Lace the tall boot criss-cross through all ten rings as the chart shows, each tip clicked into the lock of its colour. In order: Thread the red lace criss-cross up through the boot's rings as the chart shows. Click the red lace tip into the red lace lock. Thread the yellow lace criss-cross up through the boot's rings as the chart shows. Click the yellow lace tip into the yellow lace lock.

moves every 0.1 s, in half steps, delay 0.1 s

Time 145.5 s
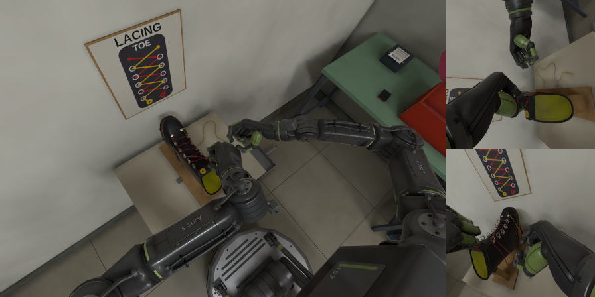C564 R522653326435556449439501579005t517533606i518562608m506543574r491540566l479539560e645631324 L506641307448583521470505405000t512461623i518451625m507456568r490458560l479459555e462610231

hold
L497526497t503498499i501499500
hold
hold
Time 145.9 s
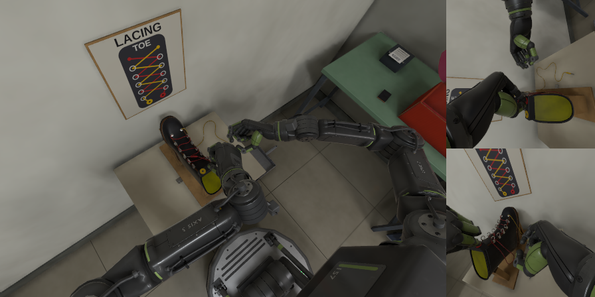C564 R522653325435556449439500579005t517533606i518562608m506543574r491540566l479539560e645631324 L506641307448583522470506405000t512462623i517452624m507456568r490458560l479459555e461611231

Lt502498499
hold
Lt502499500
hold
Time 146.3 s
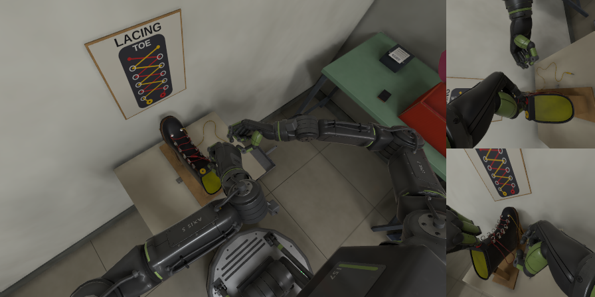C564 R522653325435556449439501579005t517533606i518562608m506543574r491540566l479539560e645631324 L506641308448583522470506405000t512462623i518452624m507456568r490458560l479459555e462611231

hold
hold
R496500501
hold
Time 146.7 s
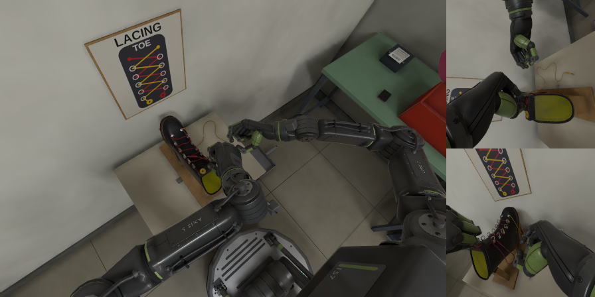C564 R522653325435556449439500579005t517533606i518562608m506543574r491540566l479539560e645631324 L506641308448583522470506405000t512462623i518452624m507456568r490458560l479459555e462611231

hold
L498524494
L498518494
L499510496
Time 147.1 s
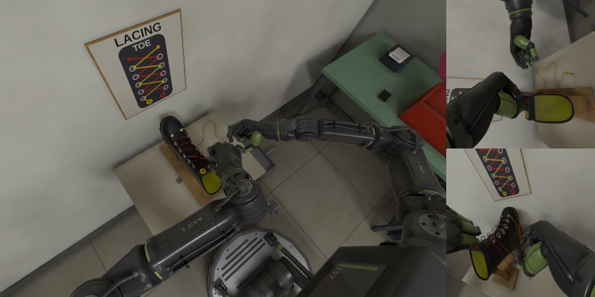C564 R522653326435556449439501579005t517533606i518562608m506543574r491540566l479539560e644631324 L506641307448583521470506405000t512462623i518451624m507456568r490458560l479459555e462611231

L499502496
R500498500 L499496498t502498500
L501494498
Lt502497499i500501499m500500499r500500499
